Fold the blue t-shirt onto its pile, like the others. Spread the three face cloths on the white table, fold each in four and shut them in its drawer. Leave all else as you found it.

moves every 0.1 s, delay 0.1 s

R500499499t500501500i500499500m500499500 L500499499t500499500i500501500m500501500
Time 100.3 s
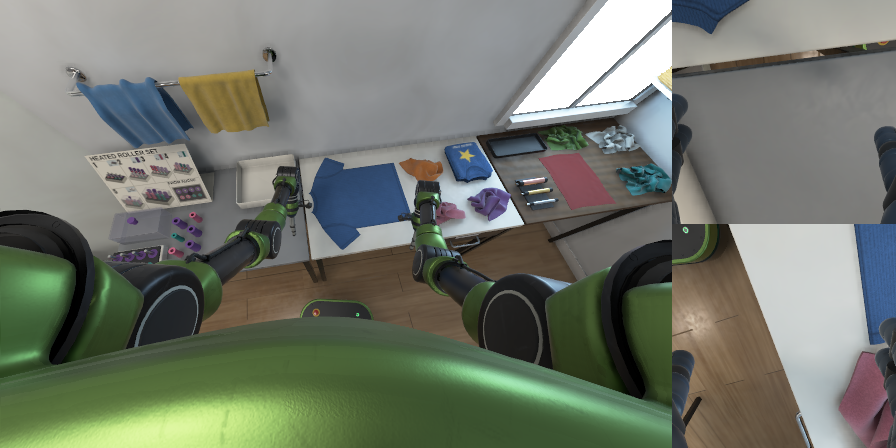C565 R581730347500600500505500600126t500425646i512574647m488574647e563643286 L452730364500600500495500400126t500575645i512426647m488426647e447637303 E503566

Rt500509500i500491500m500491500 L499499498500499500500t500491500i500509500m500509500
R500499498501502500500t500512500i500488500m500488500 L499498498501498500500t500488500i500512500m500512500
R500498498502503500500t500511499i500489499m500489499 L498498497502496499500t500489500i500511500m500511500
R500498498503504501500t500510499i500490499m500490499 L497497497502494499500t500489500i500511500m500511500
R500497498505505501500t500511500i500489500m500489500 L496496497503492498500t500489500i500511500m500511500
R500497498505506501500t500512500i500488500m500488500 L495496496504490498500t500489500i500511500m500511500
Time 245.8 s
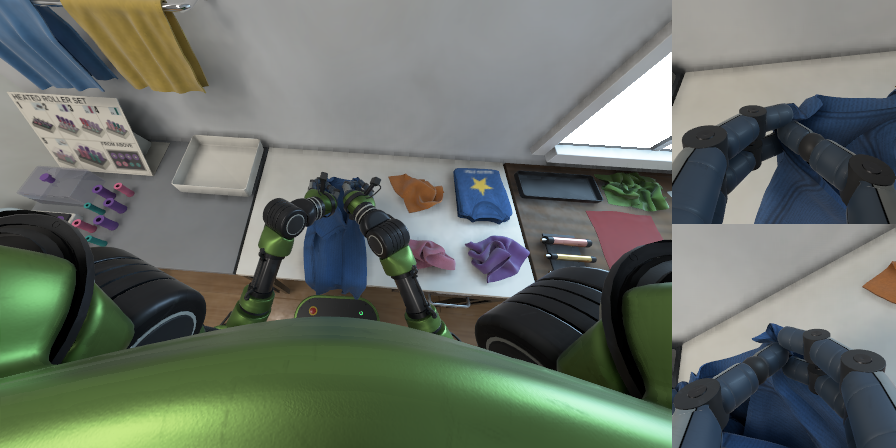C565 R515643350505553584590535473000t500494645i512505647m488505645e565649226 L489644351505553585597518484000t500504643i512497646m488496646e436650238 E503566

hold
hold
hold
hold
R500500502 L500499502
R501500505 L501499505499500500500
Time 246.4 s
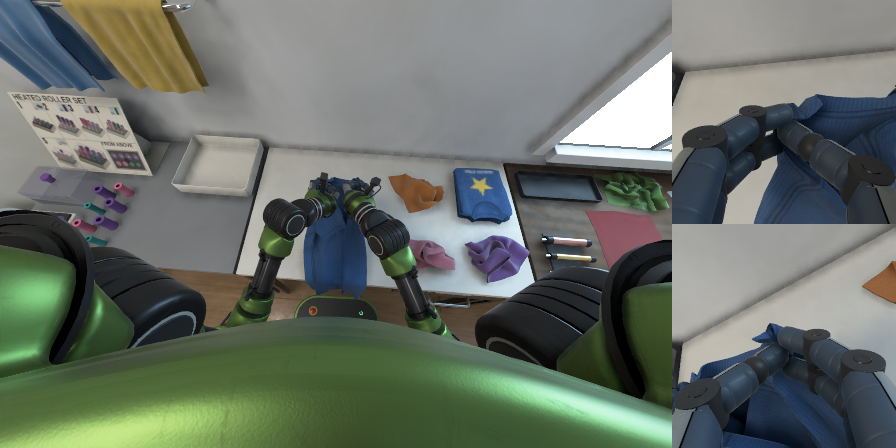C565 R515643350504553584590535473000t500494645i512505647m488505645e565649226 L489644351505553585597518484000t500504643i512497646m488496646e436650238 E503566

R501501510499500500500 L501500510
R502501513498500500500 L502500514498500500500
R502502517497500500500 L502501518497500500500
R503502521496500500500 L503502521496500500500
R503504524495500500500 L503504524495500500500
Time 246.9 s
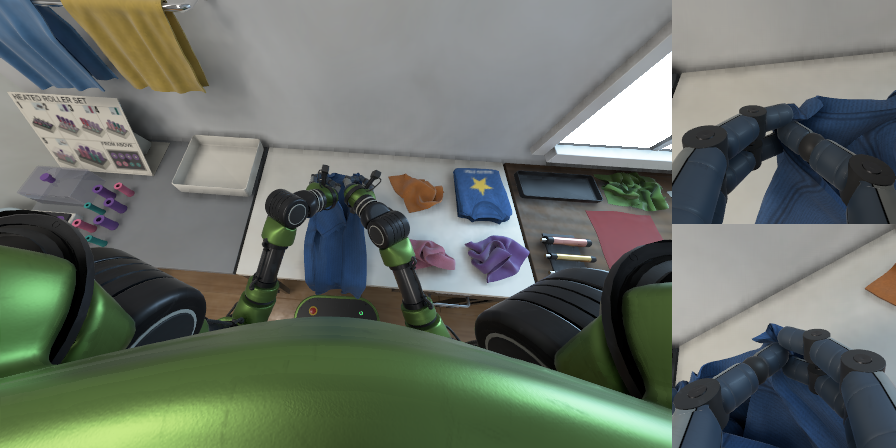C565 R515644356504556583590534472000t500494645i512505647m488505645e562650230 L490644357505556583597517483000t500504643i512497646m488496646e439651244 E503566

R503505526495500500500 L503506527495500501500
R503506528494500500500 L503507529494500501500
R503507529494501500500 L503508529494500500500
R503509528493501501500 L503508528493500500500
R503510527493500501500 L502509527493500500500
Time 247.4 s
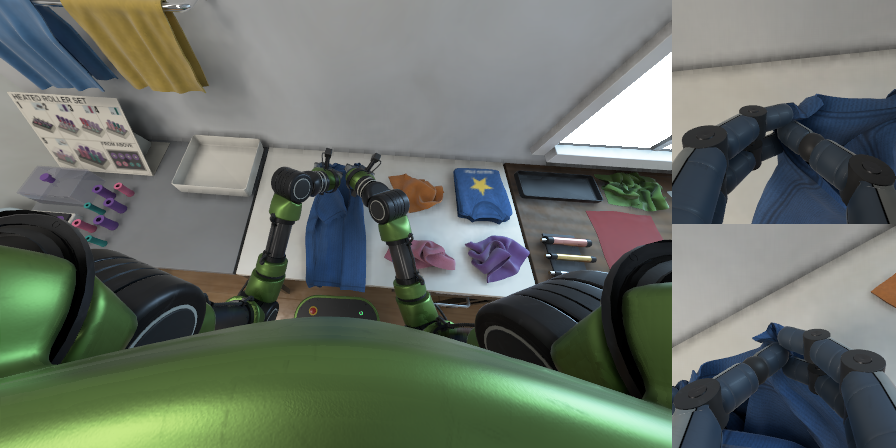C565 R517648368505563577590531469000t500494645i512505647m488505645e555652243 L491648370504563577597516482000t500504643i512497646m488496646e445652258 E503566

R502511526493500500500 L502510525493501501500
R502512525493500500500 L501512525493500501500
R501515523492500500500 L501515524492500500500
R501517523492500501500 L502517523492500500500
R501519522492500501500 L501520522492500500500
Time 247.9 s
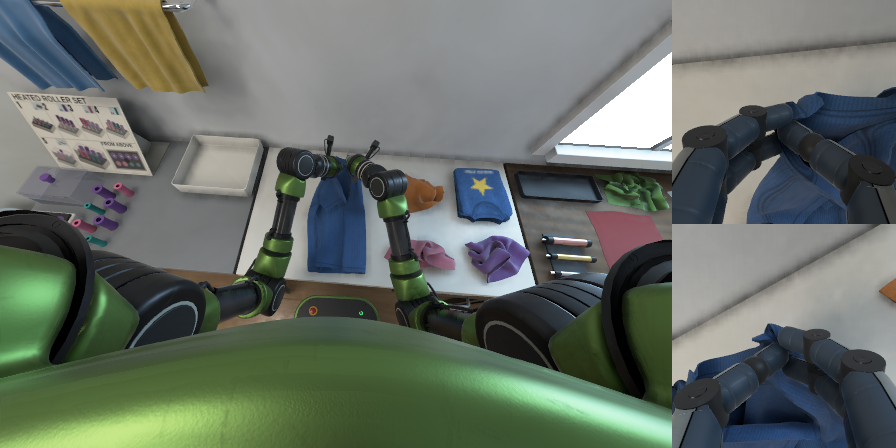C565 R518654380504572569590528465000t500495645i512505647m488505645e551651256 L492654382504572569597514480000t500504643i512497646m488496646e450650271 E503566

R502521522492500501500 L501521521492500501500
R502522521492500500500 L501522521492500501500
R501523521492500500500 L501523520492500501500
R501524520492500500500 L501524520492500500500
R501525519491500501500 L501525519491500500500
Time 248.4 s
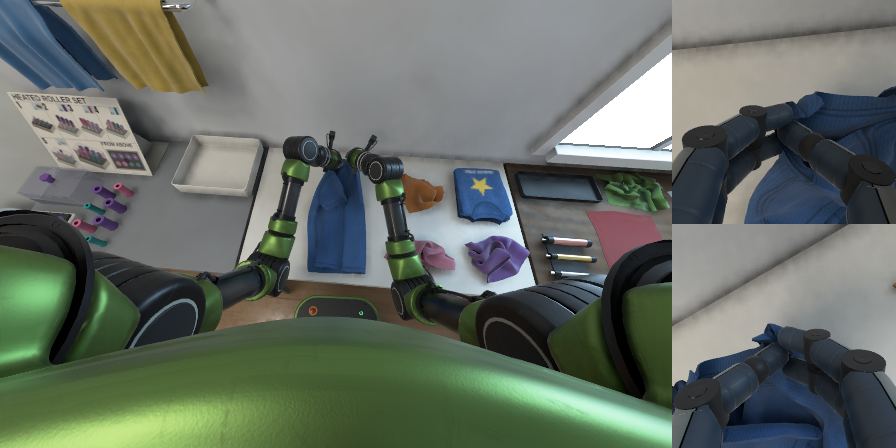C565 R518665390504580560589524462000t500495645i512505648m488505645e549649268 L493665391503580559597513478000t500504643i512497646m488496646e452646283 E503566

R501525518491500501500 L501525519491500500500
R501524518492500501500 L501524518492500500500
R501524518492500500500 L501524518493500500500
R501524517493500500500 L501524517493500500500
R501525517493500500500 L501524517492500501500
